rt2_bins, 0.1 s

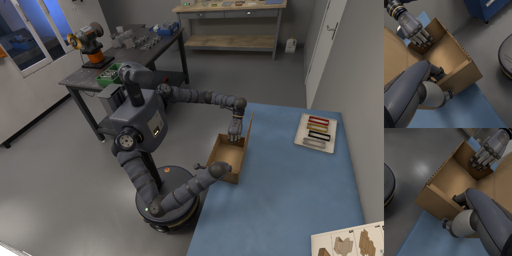R 517 -126 853, 1 -4 -100, -2 100 -4, 7, tips 15 41 122, 20 64 124, 4 63 123, -13 63 121, -27 73 110. L 525 144 869, 0 0 -100, 8 100 0, 7, tips 15 -43 123, 20 -64 124, 4 -66 124, -12 -64 122, -27 -73 109. Base. Camera 691 -714 1783, -33 66 -67, 93 34 -12

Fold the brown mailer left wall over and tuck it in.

0 128 128 125 127 128 128 255 128 128 128 128 128 128 128 128 128 128 128 128 128 128 128 128 128 128 128 128 128 255 128 128 128 128 128 128 128 128 128 128 128 128 128 128 128 128 128 128
